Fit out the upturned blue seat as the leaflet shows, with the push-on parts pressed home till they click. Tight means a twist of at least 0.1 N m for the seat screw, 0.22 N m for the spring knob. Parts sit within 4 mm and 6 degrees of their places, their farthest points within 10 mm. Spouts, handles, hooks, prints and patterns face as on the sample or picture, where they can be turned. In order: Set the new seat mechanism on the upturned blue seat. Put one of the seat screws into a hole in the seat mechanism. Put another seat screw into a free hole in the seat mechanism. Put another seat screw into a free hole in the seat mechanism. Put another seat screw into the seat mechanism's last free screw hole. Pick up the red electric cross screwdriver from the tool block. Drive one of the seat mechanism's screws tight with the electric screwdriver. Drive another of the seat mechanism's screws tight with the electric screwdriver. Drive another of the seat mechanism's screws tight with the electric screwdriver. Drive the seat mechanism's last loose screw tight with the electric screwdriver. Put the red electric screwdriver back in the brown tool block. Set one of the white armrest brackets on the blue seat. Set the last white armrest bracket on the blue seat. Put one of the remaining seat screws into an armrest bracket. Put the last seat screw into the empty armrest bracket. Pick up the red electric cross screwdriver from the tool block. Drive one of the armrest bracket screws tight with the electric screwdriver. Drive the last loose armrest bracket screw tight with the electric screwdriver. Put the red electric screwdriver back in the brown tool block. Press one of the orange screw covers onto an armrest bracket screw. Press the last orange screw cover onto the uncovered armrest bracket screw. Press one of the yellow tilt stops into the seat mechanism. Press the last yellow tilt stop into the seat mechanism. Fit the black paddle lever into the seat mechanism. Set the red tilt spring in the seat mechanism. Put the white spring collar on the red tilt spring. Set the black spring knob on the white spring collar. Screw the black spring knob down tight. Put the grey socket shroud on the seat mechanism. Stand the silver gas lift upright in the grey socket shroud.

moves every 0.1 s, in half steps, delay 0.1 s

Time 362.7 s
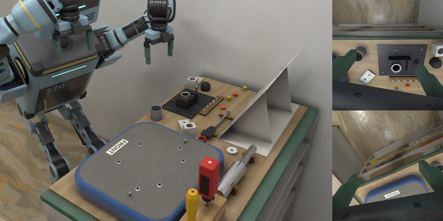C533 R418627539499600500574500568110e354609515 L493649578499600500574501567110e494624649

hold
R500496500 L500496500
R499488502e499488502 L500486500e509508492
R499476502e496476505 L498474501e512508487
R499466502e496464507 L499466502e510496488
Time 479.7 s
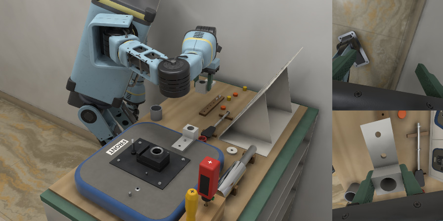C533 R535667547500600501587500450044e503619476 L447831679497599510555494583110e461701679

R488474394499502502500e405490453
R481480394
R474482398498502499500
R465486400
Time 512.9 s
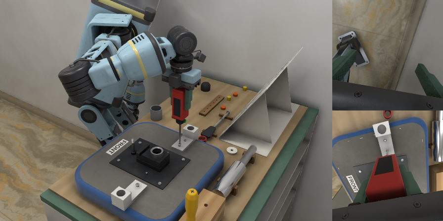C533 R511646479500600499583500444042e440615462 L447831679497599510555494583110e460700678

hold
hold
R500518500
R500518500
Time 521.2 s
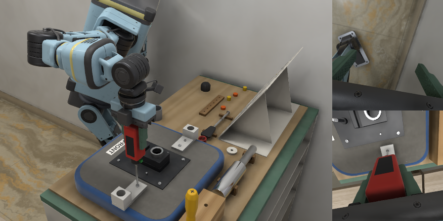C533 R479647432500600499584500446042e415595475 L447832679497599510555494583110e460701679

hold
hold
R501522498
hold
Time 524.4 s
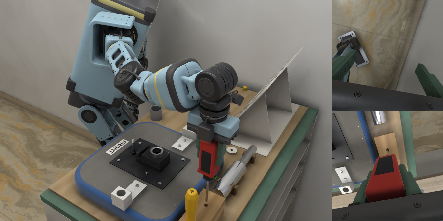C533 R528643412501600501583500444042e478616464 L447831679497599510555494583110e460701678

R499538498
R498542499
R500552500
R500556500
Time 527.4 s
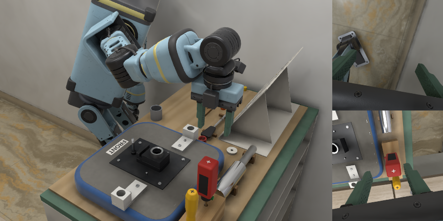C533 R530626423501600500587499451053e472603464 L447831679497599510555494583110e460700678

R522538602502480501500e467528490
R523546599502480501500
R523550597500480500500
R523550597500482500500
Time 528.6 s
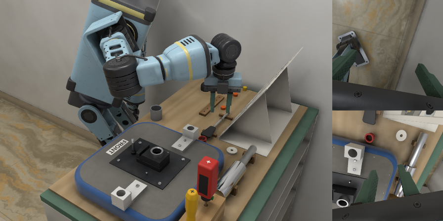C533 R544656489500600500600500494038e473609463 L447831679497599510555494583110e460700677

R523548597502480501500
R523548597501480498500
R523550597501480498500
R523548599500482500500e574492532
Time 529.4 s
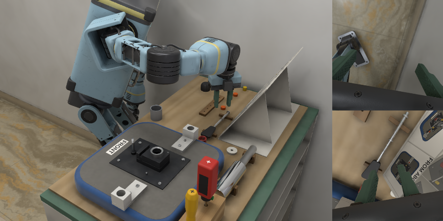C533 R553677532500600499597500523038e504607477 L447831679497599510555494583110e460700678

R521550596500482500500e577514563
R521546596500480500500
R521544592501482498500
R518538579501484498500
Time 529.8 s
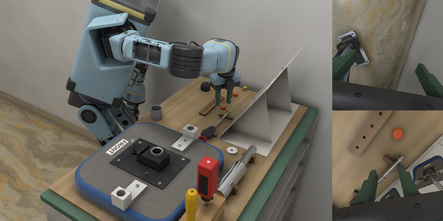C533 R558688552499600499593501536038e520611492 L447831679497599510555494583110e460701679

R512528558500488500500
R509518534502492501500
R504508514
hold
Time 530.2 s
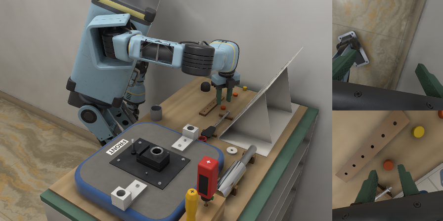C533 R560693563499600500590501543038e525614499 L447831679497599510555494583110e460701679

hold
R501514498
R501528496
R499534496
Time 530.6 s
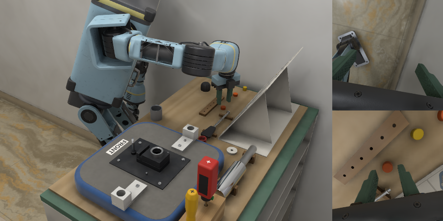C533 R560695563500600500590500543038e525616499 L447831679497599510555494583110e460701679

R499532498
R500520500
R500510500
Re501494502
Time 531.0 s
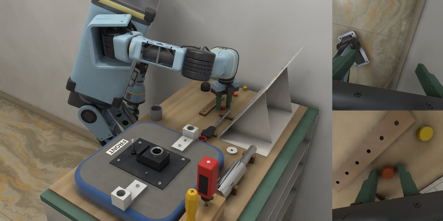C533 R560700563500600500590500543038e526618499 L447831679497599510555494583110e460701679

hold
hold
R500500500500500500462
hold
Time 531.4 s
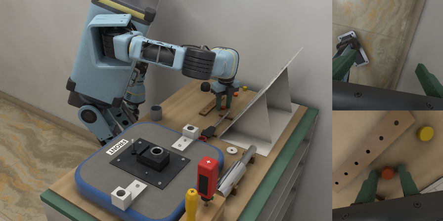C533 R560701562500600500590500543038e526618499 L447831679497599510555494583110e460701678

hold
hold
hold
hold
R497482495500502500500
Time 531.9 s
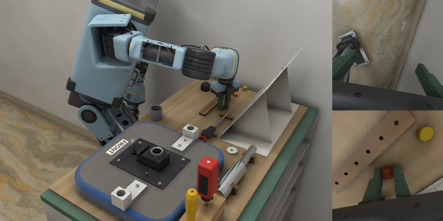C533 R560701562500600500590500543021e526618499 L447831679497599510555494583110e460701678

R493462488500504500500
R482450463500508500500
R469452435500514500500
R462452418500518500500
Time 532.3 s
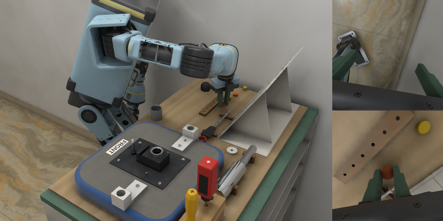C533 R558693557500600500592500539021e519613491 L447831679497599510555494583110e460701678

R457452412500520500500
R455452412500520500500e418476432
R455454412499520502500
R457454412499520502500
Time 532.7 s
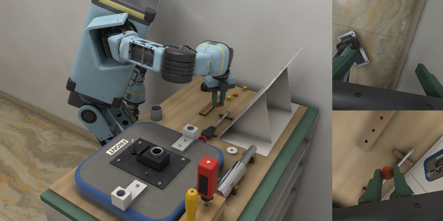C533 R550684540501600501596499527021e507609479 L447831679497599510555493583110e460700678

R456456410499520502500
R454456409498522501500
R452460409498522501500
R450466410500520500500
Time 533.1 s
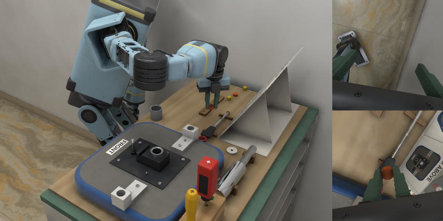C533 R540674521500600500599500512021e486609467 L447831679497599510555494583110e460700678

R448470409500520500500
R446474407499522502500
R444480408499522502500
R441484410498522501500
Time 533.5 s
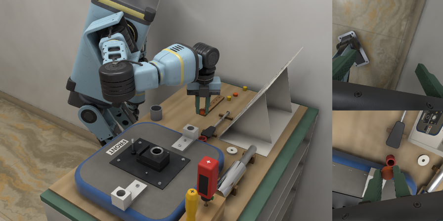C533 R529667501500600501600500496021e463615461 L447831679497599510555494583110e460700678

R439488409498520501500e410540507
R438494408500520500500e415548512
R437500410500520500500
R434506412499522502500
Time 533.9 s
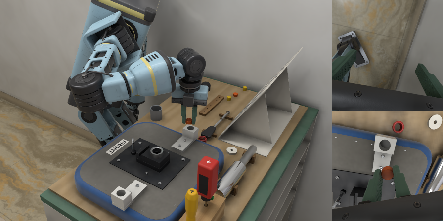C533 R515664479500600501598500479021e439626463 L447831679497599510555494583110e460701678

R434508414499522502500e429514521
R433510415498520501500e431492521 Le500500500
R433510415498520501500e435478522
R434510414498520499500
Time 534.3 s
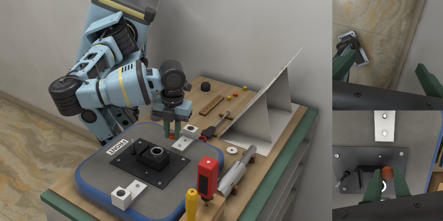C533 R501666461500600500593501464021e424626467 L447831679497599510555494583110e460701678

R434510414500520500500
R434512414500520500500
R435516416498518499500e473506515
R444536429498516501500e480510513
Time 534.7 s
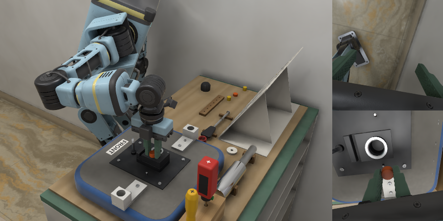C533 R487669442500600501587500450021e416626471 L447831679497599510555494583110e460700678

R458554446499514502500e487510509
R478556470e493508504
R491546489
R499526498
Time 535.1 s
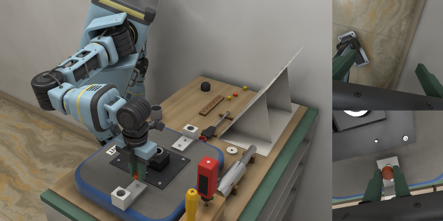C533 R479679432500600500583501444021e414627473 L447831679497599510555493583110e460700678

hold
hold
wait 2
R500502500
R501506498
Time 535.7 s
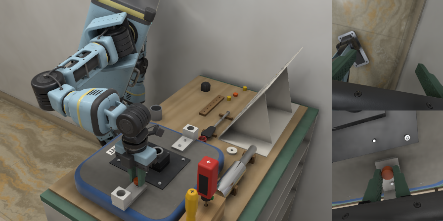C533 R479681432500600500583500444021e414627473 L447831679497599510555494583110e460700678

R501512498
R500516500
R500518500
R500518500
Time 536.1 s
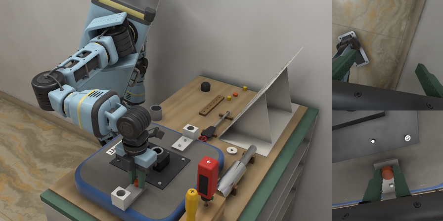C533 R479683431499600500583501444021e414627473 L447831679497599510555494583110e460700678

R500520500
R500526500
R499528502
R499526502
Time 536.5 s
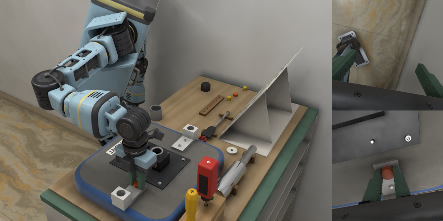C533 R479684431500600499583500444021e414627472 L447831679497599510555494583110e459700677

hold
hold
R499514502e499510502
R499504502
R499502502
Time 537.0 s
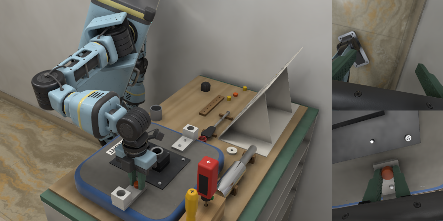C533 R479684431500600500583500444021e414628473 L447831679497599510555494583110e460701678

R501500502502500501510
hold
hold
R500498500
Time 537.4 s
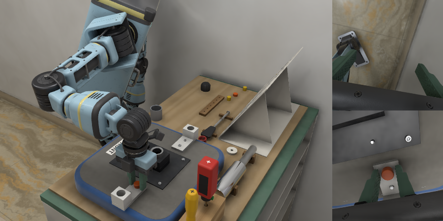C533 R479684432500600501583501444031e414628473 L447831679497599510555494583110e460700678

R500496500
R500480500
R503458505
R517438522e502496499
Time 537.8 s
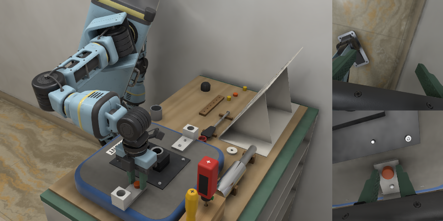C533 R479683432499600501583501444031e414627472 L447831679497599510555494583110e460700678

R532432541500500500507e510496495
R550448563e515496490
R561472581500500500500e523496486
R568488587e530494484 Le500500500
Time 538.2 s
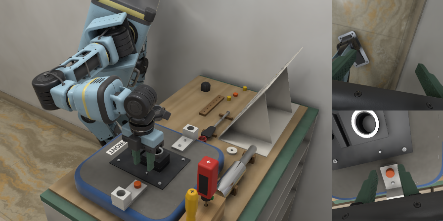C533 R486670440500600500583500444038e416626471 L447831679497599510555494583110e460701678

R567492589e539492480
R569492590e546492478
R569492590e555490477
R569494590e561486476
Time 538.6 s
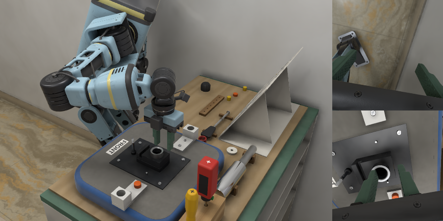C533 R500667459499600500583501444038e424625467 L447831679497599510555494583110e460701678

R567494589e569484477
R567496591
R567498591501500498500
R565502590
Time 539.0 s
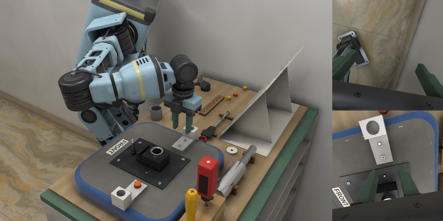C533 R516666481499600500583501444038e444620462 L447831679497599510555494583110e460701678

R562504592
R562508594
R562510594
R559514595e606480515
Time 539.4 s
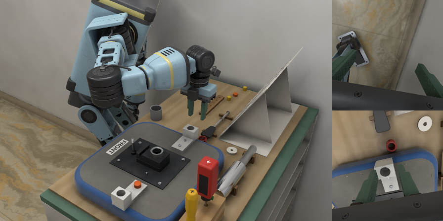C533 R529667501499600500583500444038e467616462 L447831679497599510555494583110e460701678

R559518595e606480523 Le498500499
R557520594
R555524596
R553524595502500499500
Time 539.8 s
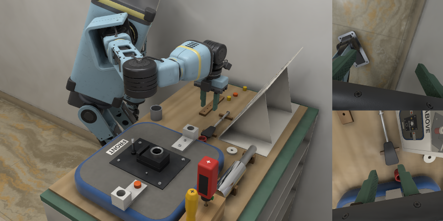C533 R540671519499600499582500443038e485613466 L447831679497599510555494583110e460701678

R551528595
R551530595e592500561
R553530595
R553528595
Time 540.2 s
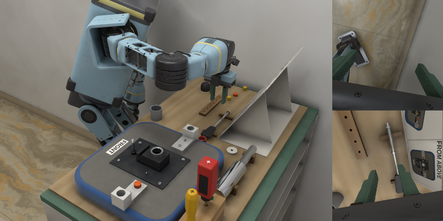C533 R553678542499600500582501443038e511613482 L447831679497599510555493583110e460700678

R549530594
R549528594
R551530595e564514588
R551530595e558514592 Le505502506
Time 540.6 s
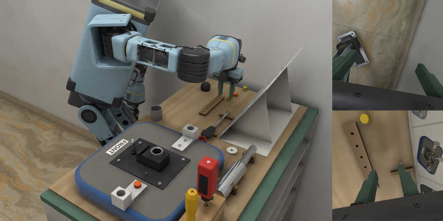C533 R563684563499600500582501443038e526617500 L447831679497599510555494583110e459700678

R551530595
R550528590
R546526585
R535520565
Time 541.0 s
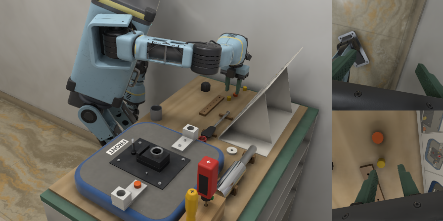C533 R573690581499600500582501443038e534620516 L447831679497599510555494583110e460701678

R525514543
R513506520
hold
hold
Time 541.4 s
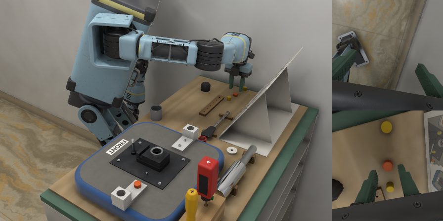C533 R578693592500600500582500443038e537623528 L447831679497599510555494583110e460701678

R501500498
R501502498
R501514498
R501528498
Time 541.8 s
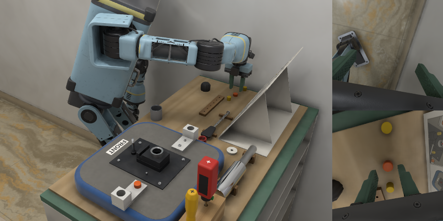C533 R579693591500600500582500443038e537624528 L447831679497599510555494583110e460701678

R500536500
R500532500
R500520500
R500510500
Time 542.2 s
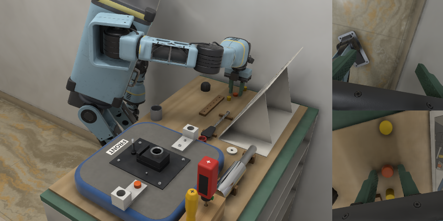C533 R579700591500600500582500443038e537627529 L447831679497599510555494583110e460701678

hold
hold
R500500500500500500462
hold
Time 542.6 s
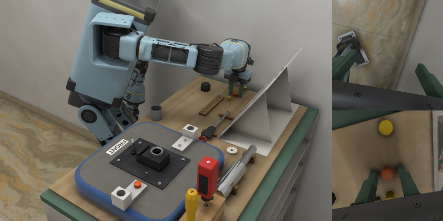C533 R579701591500600500582500443035e537627529 L447831679497599510555494583110e460701678

hold
hold
hold
hold
R497482495
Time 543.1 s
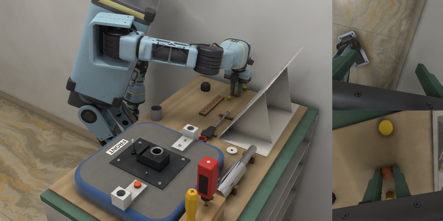C533 R579701591500600500582500443021e537627529 L447831679497599510555494583110e460701678

R493464488
R480458461
R465464435
R456466418
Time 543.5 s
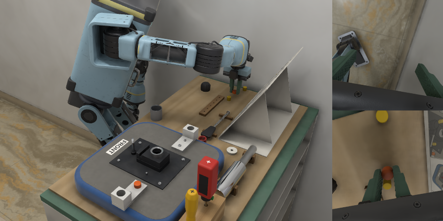C533 R576694585500600500582500443021e536624523 L447831679497599510555494583110e460701678

R453468411e463470408
R454470409
R452470410
R452472410
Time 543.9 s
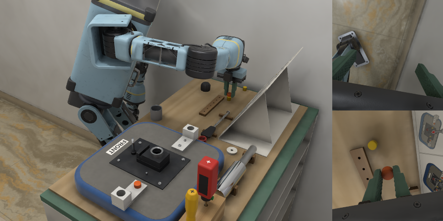C533 R566687566500600500582500443021e528618503 L447831679497599510555494583110e460701679

R453470411
R452470410
R452470410e427482430
R453470411e421482435
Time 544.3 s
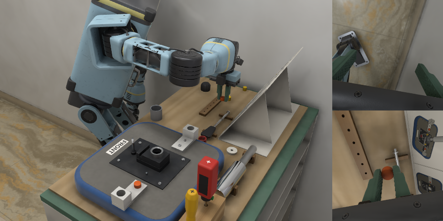C533 R554680545500600501582500443021e510614481 L447831679497599510555494583110e460701679

R454470409
R452472409498500501500
R452472410
R452470410
